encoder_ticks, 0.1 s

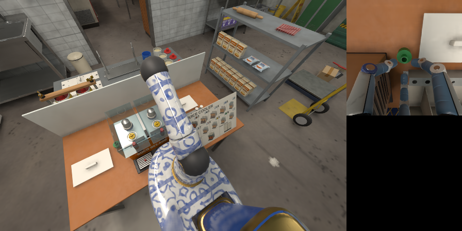R joints -2 52 -21 104 34 30 78, 502 -114 91, 0 0 -100, -49 -87 0, 36, tips 0 -26 147, 22 13 147, -23 13 147. Torso joints 588. Base. Camera 0 117 879, 47 -27 -84, -49 -87 0
2030,2643,1813,3229,2431,2392,2937,36,0,-26,147,22,13,147,-23,13,147,588,0,0,2048

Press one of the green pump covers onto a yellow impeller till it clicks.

2048,2679,1835,3218,2445,2362,2923,36,0,-26,147,22,13,147,-23,13,147,588,0,0,2048
